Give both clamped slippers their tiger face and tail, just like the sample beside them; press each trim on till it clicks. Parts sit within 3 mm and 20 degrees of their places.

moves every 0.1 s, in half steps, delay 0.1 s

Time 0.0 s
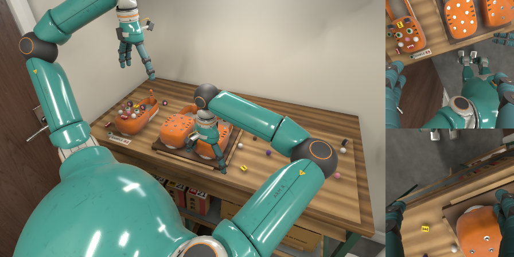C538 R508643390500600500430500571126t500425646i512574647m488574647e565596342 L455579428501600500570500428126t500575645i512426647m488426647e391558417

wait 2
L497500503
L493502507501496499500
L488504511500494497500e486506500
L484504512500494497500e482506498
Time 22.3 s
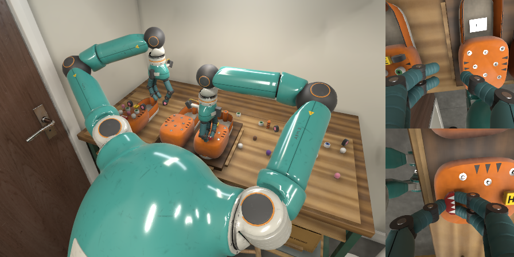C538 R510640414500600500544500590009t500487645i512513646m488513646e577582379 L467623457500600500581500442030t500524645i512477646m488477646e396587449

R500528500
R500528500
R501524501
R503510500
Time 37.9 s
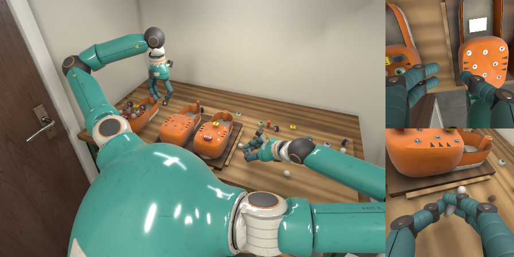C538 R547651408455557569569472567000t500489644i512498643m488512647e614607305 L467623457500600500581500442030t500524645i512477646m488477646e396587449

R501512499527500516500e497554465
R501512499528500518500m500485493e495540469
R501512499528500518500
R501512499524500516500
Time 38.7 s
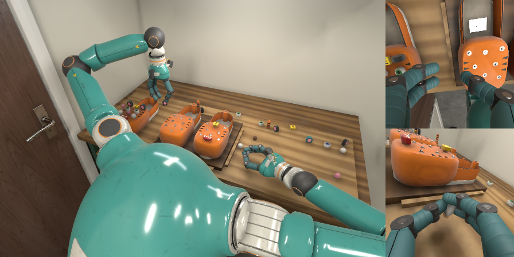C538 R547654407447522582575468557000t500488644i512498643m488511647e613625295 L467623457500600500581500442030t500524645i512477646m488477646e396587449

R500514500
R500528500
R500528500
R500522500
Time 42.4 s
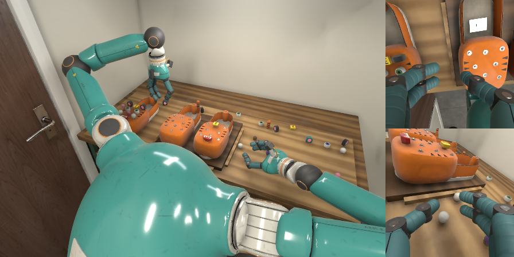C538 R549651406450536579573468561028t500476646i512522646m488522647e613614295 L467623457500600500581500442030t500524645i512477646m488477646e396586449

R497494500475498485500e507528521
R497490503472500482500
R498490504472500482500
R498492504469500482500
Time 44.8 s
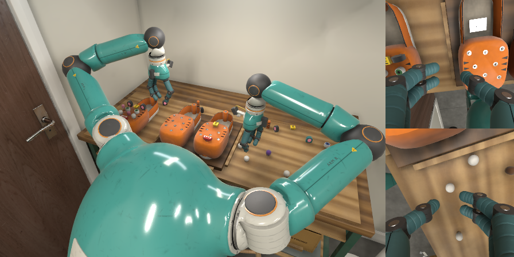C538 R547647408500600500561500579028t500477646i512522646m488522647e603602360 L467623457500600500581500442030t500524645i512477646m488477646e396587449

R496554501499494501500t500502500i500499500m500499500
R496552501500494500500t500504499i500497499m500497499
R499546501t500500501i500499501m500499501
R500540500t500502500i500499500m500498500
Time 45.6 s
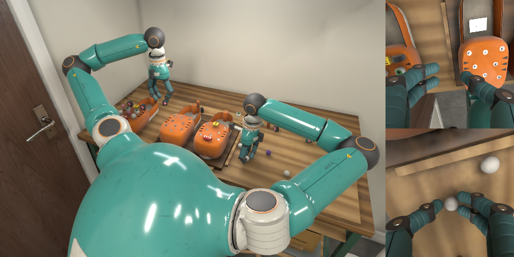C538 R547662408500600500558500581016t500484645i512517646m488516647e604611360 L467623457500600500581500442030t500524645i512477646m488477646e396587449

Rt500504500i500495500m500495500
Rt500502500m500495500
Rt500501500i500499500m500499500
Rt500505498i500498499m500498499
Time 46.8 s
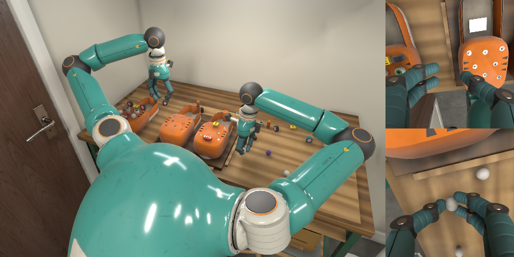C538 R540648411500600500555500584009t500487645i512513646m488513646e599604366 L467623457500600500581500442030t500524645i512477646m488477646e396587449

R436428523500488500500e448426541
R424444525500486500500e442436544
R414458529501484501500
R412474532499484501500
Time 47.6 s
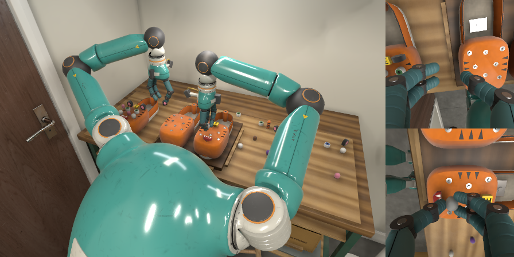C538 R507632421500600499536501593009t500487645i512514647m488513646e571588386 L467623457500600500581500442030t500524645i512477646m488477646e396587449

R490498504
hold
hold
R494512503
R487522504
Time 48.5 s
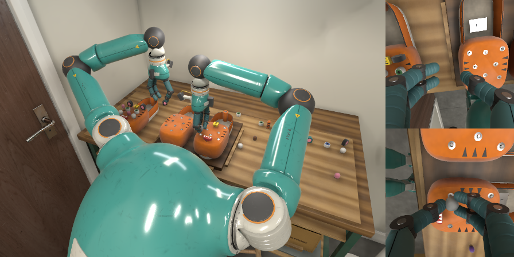C538 R504637422500600500535500594010t500487645i512514647m488513646e570592388 L467623457500600500581500442030t500524645i512477646m488477646e396587449

R500516500
R500514500
R500508500
hold
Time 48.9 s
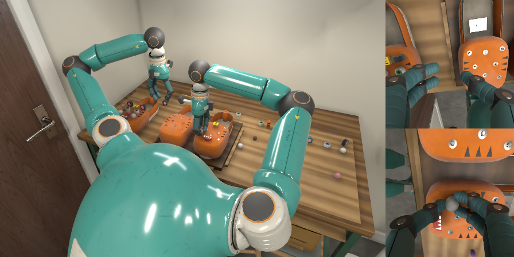C538 R504640422500600500535500594010t500487645i512514647m488513646e570593388 L467623457500600500581500442030t500524645i512477646m488477646e396587449

Rt500508497i500493497
Rt500509496i500492497m500494498
Rt500511495i500490496m500492497
Rt500517492i500486494m500488495
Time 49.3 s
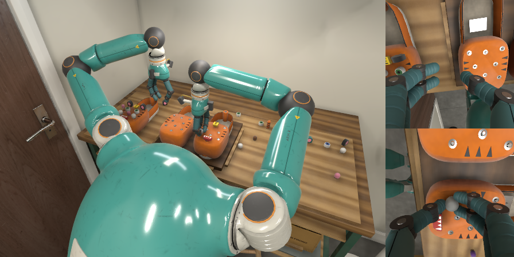C538 R504640422500600500535500594009t500487645i512514646m488513646e570593388 L467623457500600500581500442030t500524645i512477646m488477646e396587449

R501508501t500518492i500485494m500487495
R501514501
R501520501t500518492
R500524503
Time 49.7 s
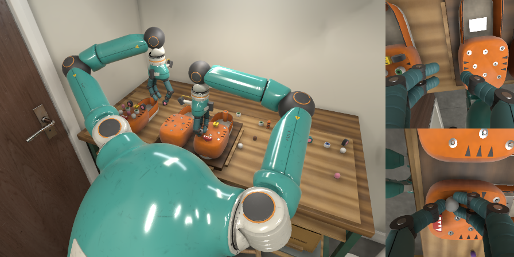C538 R504640422500600500535500594008t500488645i512513646m488512645e570593388 L467623457500600500581500442030t500524645i512477646m488477646e396587449

R500528503
R500528503
R500524503
R500510503
R500496503
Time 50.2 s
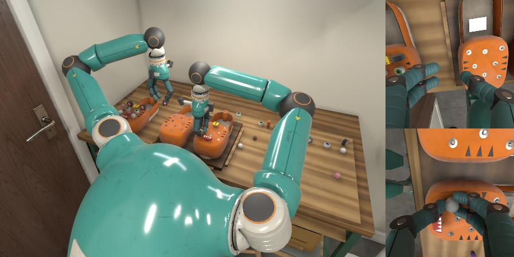C538 R504640422500600501535500594008t500488644i512513645m488512645e570594388 L467623457500600500581500442030t500524645i512477646m488477646e396587449

R500494503e496486498
Re500486497
hold
hold
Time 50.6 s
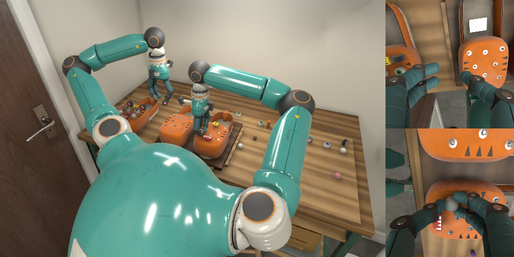C538 R504640422500600500535500594008t500487645i512513646m488512646e570592388 L467623457500600500581500442030t500524645i512477646m488477646e396587449

Rt500514493i500489496m500490496
R499500501t500505498i500496499m500497499
Rt500499500i500501500m500501500
Rt500498500i500502500m500502500
Rt500497500i500503500m500503500
Ri500503500m500503500
Rt500498500i500503500m500503500
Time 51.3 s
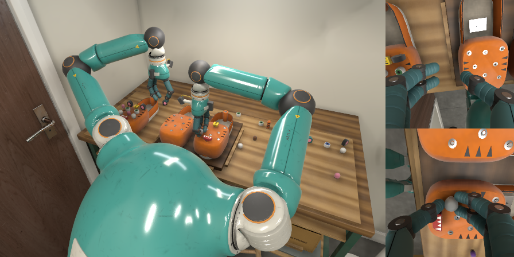C538 R504640422500600500535500594015t500483645i512516646m488515646e570592388 L467623457500600500581500442030t500524645i512477646m488477646e396587449

R500498500i500501500
R500488500
R504476499t500498500i500501500m500502500
R523470489500506500500t500498500
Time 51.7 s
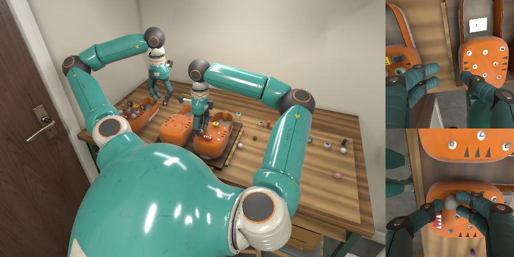C538 R504637422500600500535500594018t500482645i512517646m488517646e570591387 L467623457500600500581500442030t500524645i512477646m488477646e396587449

R546472478500512500500t500498500i500502500
R573494466500516500500m500501500
R589516460500520500500t500501500i500500501
R594526457500522500500t500501500i500499500
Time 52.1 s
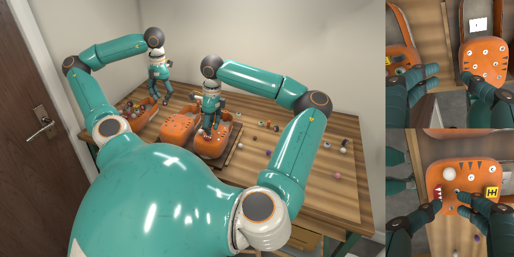C538 R518636416500600500546500589021t500480646i512519647m488518646e583591379 L467623457500600500581500442030t500524645i512477646m488477646e396587449

R593526455500524500500t500499500i500501500m500501500
R593526455499524499500i500501500
R594526454499522499500i500501500
R593526455499522499500
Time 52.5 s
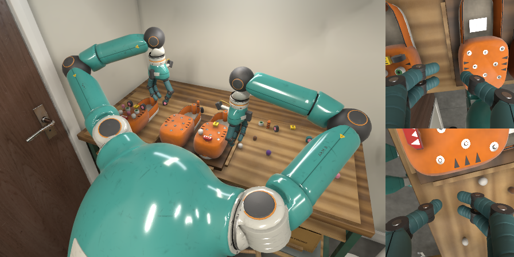C538 R539641407500600500561500580022t500480646i512519647m488519646e600596363 L467623457500600500581500442030t500524645i512477646m488477646e396587449

R594526457499522499500
R594526457499522499500e547508402
R593526455500522500500e539508399
R591526457500522500500
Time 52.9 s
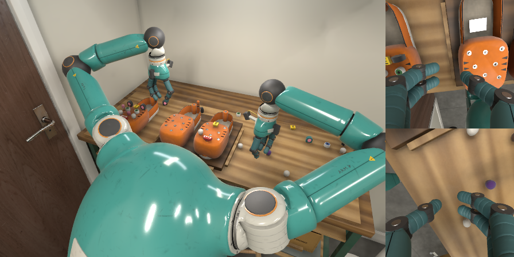C538 R560647397500600501573500568022t500480646i512519647m488519646e610598342 L467623457500600500581500442030t500524645i512477646m488477646e396587449

R591526457499522499500
R576520463499518499500
R557516473500514500500
R531508487500508500500
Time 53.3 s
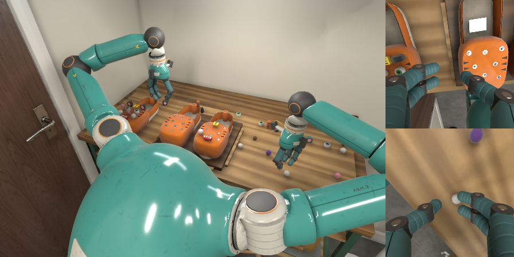C538 R577652390500600500582500557022t500480646i512519647m488519646e614601324 L467623457500600500581500442030t500524645i512477646m488477646e396587449

R511502495
R500500500
hold
hold
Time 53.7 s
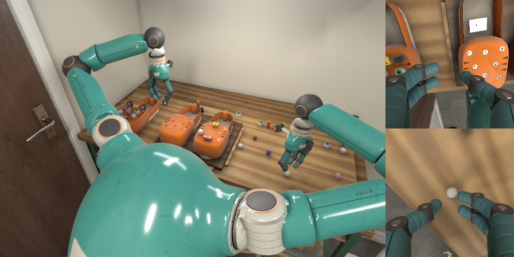C538 R578652389500600500583500556022t500480646i512519647m488519646e614601323 L467623457500600500581500442030t500524645i512477646m488477646e396587449

hold
R500518503
R500536506
R500544506
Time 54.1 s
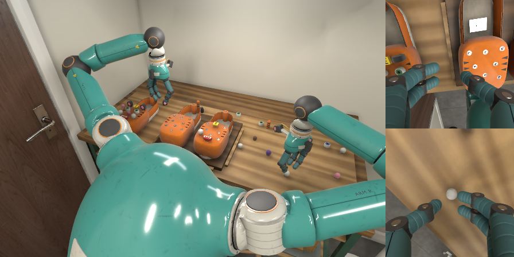C538 R578656390500600500583500556022t500480646i512519647m488519646e615602324 L467623457500600500581500442030t500524645i512477646m488477646e396587449

R500540503t500504500i500496500m500497500
R500526500t500505500i500495500m500496500
R500512500t500505500i500495500
Rt500505500i500495500m500496500
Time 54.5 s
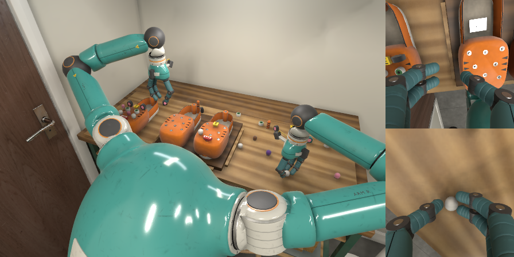C538 R578662390500600500583500556015t500484646i512515647m488516646e615605324 L467623457500600500581500442030t500524645i512477646m488477646e396587449

Rt500505500i500495500m500496500
Rt500501500i500495500m500496500
Rt500503499i500498499m500499500
Rt500506497i500496498m500497498
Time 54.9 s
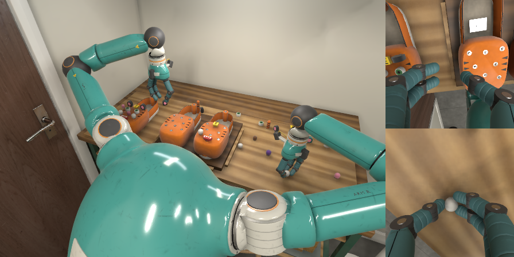C538 R578662390500600500583500556011t500485646i512512647m488514647e615605324 L467623457500600500581500442030t500524645i512477646m488477646e396587449

Rt500511496i500494497m500495498
Rm500494497
Rt500509496i500493497m500493497
R497496500i500492497m500492497
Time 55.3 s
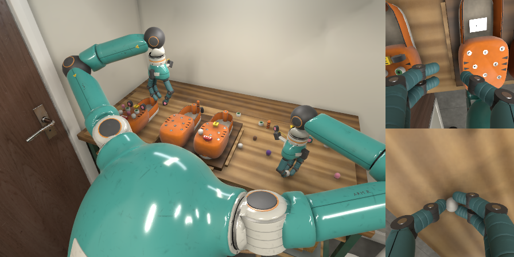C538 R578662390500600500583500556008t500488645i512512646m488514646e615605324 L467623457500600500581500442030t500524645i512477646m488477646e396587449

R487478504500496500500
R473458512500492500500t500508497m500493498
R449452524500484500500e490480554
R426454535500476500500e486478575
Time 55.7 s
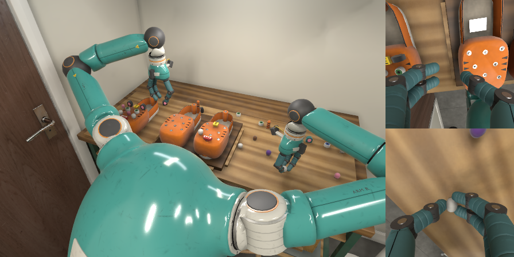C538 R572654393500600500579500562007t500488645i512511646m488513646e614602330 L467623457500600500581500442030t500524645i512477646m488477646e396587449

R414458541500474500500
R414462541500472500500
R414460541500472500500
R414460541500472500500
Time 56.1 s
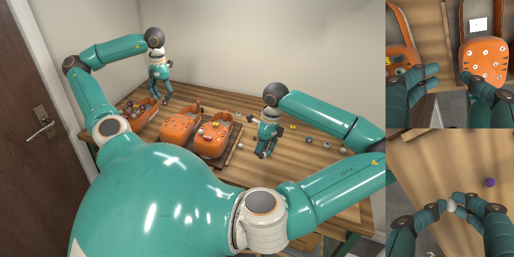C538 R553645401500600500564500577006t500488645i512511646m488513646e607598350 L467623457500600500581500442030t500524645i512477646m488477646e396587449

R413460542500474500500
R413460542500474500500
R411460540500472503500
R416462539501474501500
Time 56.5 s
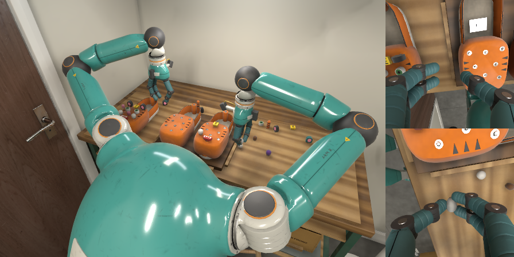C538 R534637410500600500547500588006t500488645i512511646m488513646e595594369 L467623457500600500581500442030t500524645i512477646m488477646e396587449

R429468532501478501500
R446476524500482500500e452478537
R471486514
R493496504
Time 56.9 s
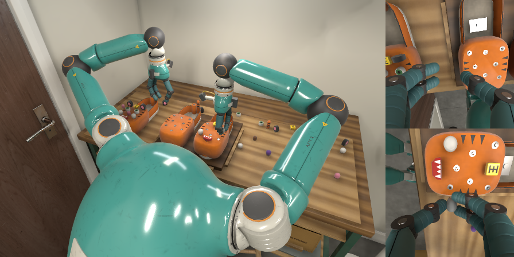C538 R522631415501600500535500594006t500488645i512511646m488513646e584589377 L467623457500600500581500442030t500524645i512477646m488477646e396587449

R501502499501500501500
hold
R500500500
R499500501
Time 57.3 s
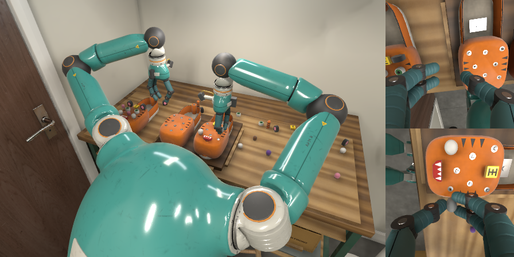C538 R522631415500600500535500594006t500488645i512511646m488513646e585589377 L467623457500600500581500442030t500524645i512477646m488477646e396587449

R491510503
R487520504
R489526503
R496526501
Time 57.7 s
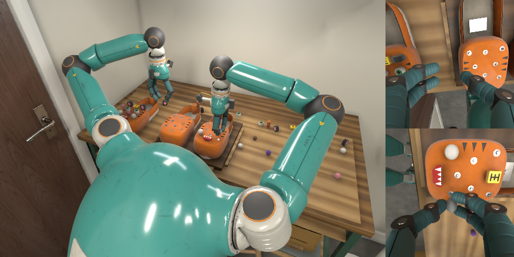C538 R520635415500600500535500594007t500488645i512511646m488513646e584591378 L467623457500600500581500442030t500524645i512477646m488477646e396587449

R500522500
R500518500
R500514500
R500512500
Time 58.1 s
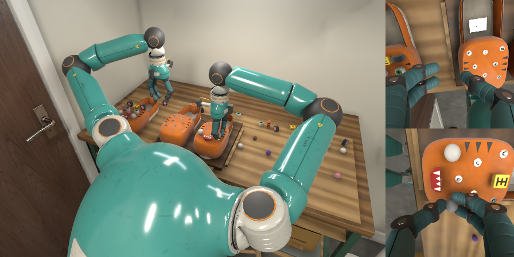C538 R520639415500600500535500594008t500487645i512511646m488514646e584594379 L467623457500600500581500442030t500524645i512477646m488477646e396587449

R500508500
Ri500494498m500492497
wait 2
R500506500t500514494i500491497m500488496
R500508500t500518492i500488495m500485494
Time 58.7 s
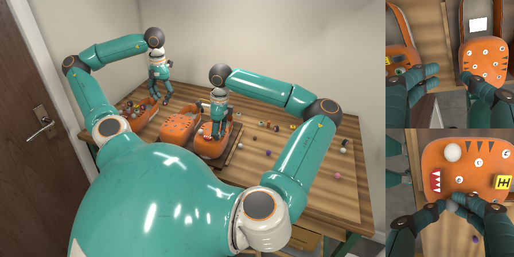C538 R519640415500600501535500594008t500487645i512511646m488514646e584594379 L467623457500600500581500442030t500524645i512477646m488477646e396587449

R500514500t500518491i500487494
R500522500
R501524501i500488495
R501528501
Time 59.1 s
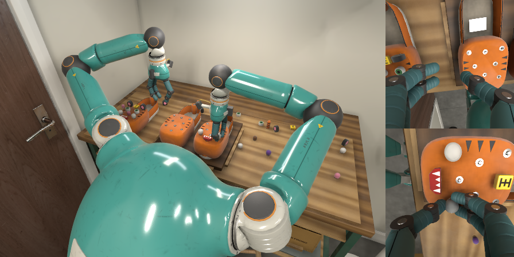C538 R520640415500600501535499594007t500488644i512510645m488513645e585594379 L467623457500600500581500442030t500524645i512477646m488477646e396587449

Ri500488495m500487496
hold
R501510501
R500496500
R500494500
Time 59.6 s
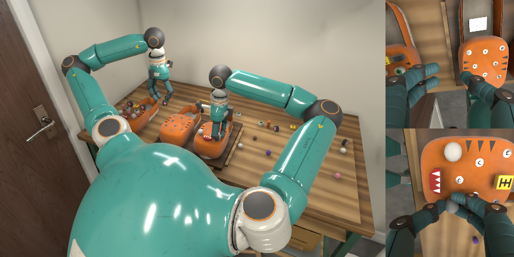C538 R520640415500600501535499594007t500487644i512510645m488514646e584594379 L467623457500600500581500442030t500524645i512477646m488477646e396587449

hold
hold
hold
Rt500514494i500490496m500489496
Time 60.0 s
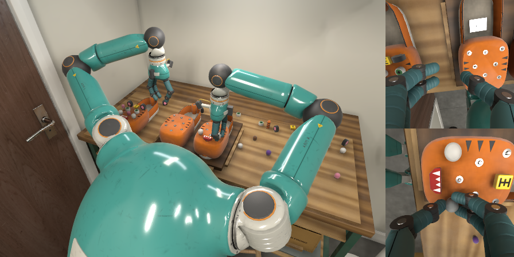C538 R520640415500600500535500594009t500487645i512511646m488514646e584594379 L467623457500600500581500442030t500524645i512477646m488477646e396587449

R500500500t500505498i500497499m500496499
Rt500499500i500501500m500501500
Rt500498500i500502500m500502500
Rt500497500i500503500m500503500
Ri500503500m500503500
hold
R500498500i500502500
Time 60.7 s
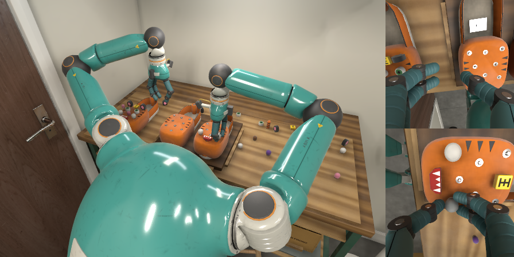C538 R519640415500600500535500594015t500484645i512514646m488518646e584594379 L467623457500600500581500442030t500524645i512477646m488477646e396587449

R500488500m500499500
R503476500500502500500i500501500
R523470495500512500500t500499500i500502500
R546472487500524500500
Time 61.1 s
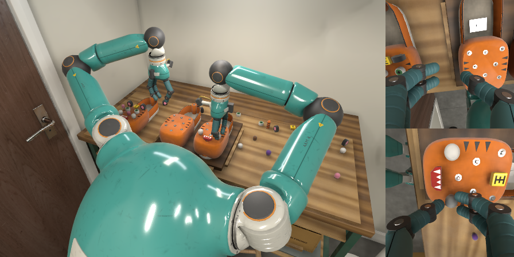C538 R521635415500600500539500592016t500483645i512516646m488517646e585592377 L467623457500600500581500442030t500524645i512477646m488477646e396587449

R573492478500536500500t500498500
R593512472500548500500i500502500m500501500e564504431
R601520470500552500500e564508422
R603520468499554499500i500501500e558510419
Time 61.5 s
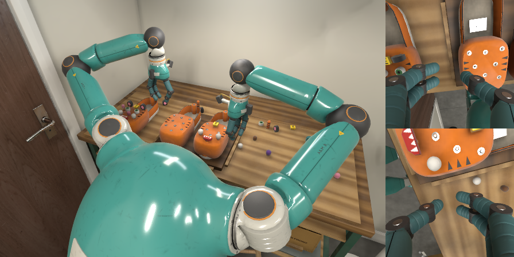C538 R540636410500600501567500575019t500482645i512518646m488517646e598592363 L467623457500600500581500442030t500524645i512477646m488477646e396587449

R600520468497552500500e550510419
R598520470500552500500
R601520470500554500500
R601520470500552500500
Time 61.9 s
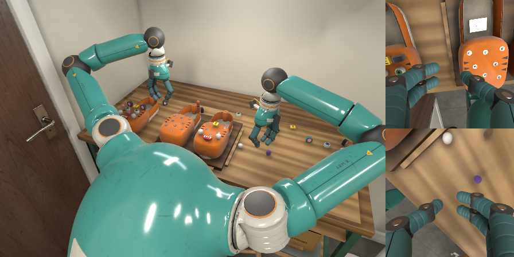C538 R562640403500600500591500542019t500481645i512518646m488518646e609595345 L467623457500600500581500442030t500524645i512477646m488477646e396587449

R601520470499552499500
R600520471499552499500
R600520471500552500500
R601520470500552500500
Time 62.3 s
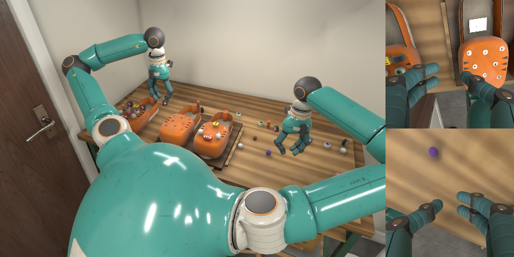C538 R585645397499600500600501504019t500481645i512518646m488518646e613597328 L467623457500600500581500442030t500524645i512477646m488477646e396587449

R600520471500552500500
R600520471500552497500e501500446
R601520470500552497500e500500453
R597518471500552500500e499504462
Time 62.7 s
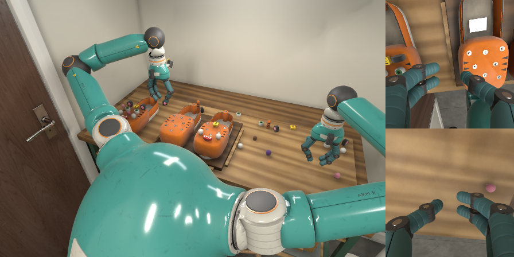C538 R607649391500600500594500465019t500481645i512518646m488518646e614598316 L467623457500600500581500442030t500524645i512477646m488477646e396587449

R584516475500544500500e499504473
R565512482499534499500e499500484
R534508489499518499500
R509502497
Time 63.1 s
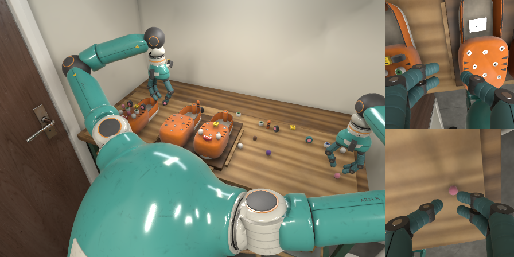C538 R621652387500600500581500442019t500481645i512518646m488518646e614598312 L467623457500600500581500442030t500524645i512477646m488477646e396587449

R500500500501500499500
hold
hold
R500522503
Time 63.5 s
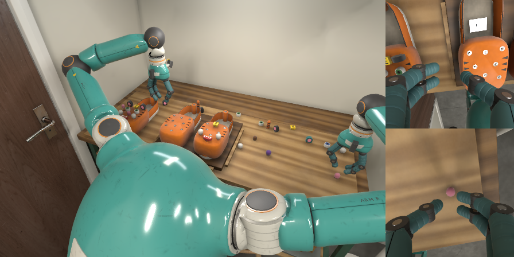C538 R621652387500600500581500442019t500481645i512518646m488518646e614598312 L467623457500600500581500442030t500524645i512477646m488477646e396587449

R503544506
R503546506
R500534503t500504500i500497500m500496500
R499522501i500496500
